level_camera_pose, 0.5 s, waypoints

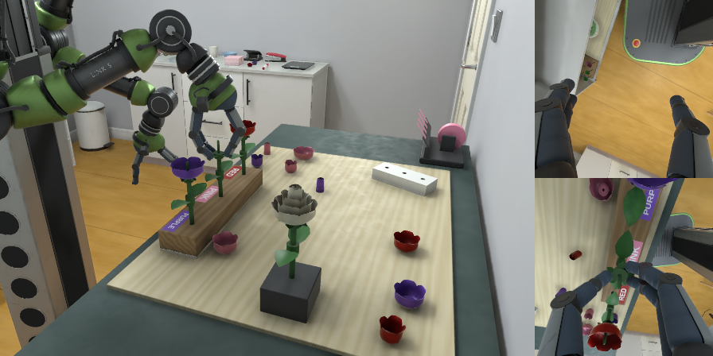R -102 309 803, 0 100 0, -100 0 4, 18, tips 0 -25 145, 12 10 147, -12 10 147. L -326 540 1172, 15 99 0, -99 15 1, 126, tips 0 75 145, 12 -74 147, -12 -74 147. Base. Camera 1308, 0 42 91, 100 0 0
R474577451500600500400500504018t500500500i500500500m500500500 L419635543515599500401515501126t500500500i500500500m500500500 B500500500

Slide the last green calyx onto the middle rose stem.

R475578451500600500400500504021t500499500i500502500m500502500
